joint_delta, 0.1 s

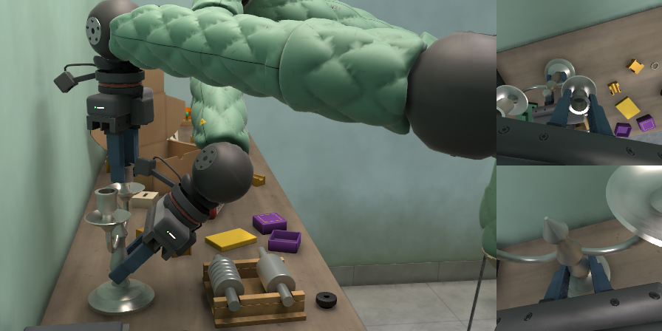R joints -56 142 41 118 51 -67 117, 810 -257 51, 65 -30 -69, -42 -91 0, 30. L joints 101 -4 -89 69 -80 93 -157, 780 -310 182, 0 0 -100, -77 -63 0, 26. Torso joints 507. Base. Camera 1060 518 436, -50 -82 -27, -86 51 2

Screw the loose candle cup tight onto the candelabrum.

R500500500500500500500494 L506500491499510494543515 B500500500
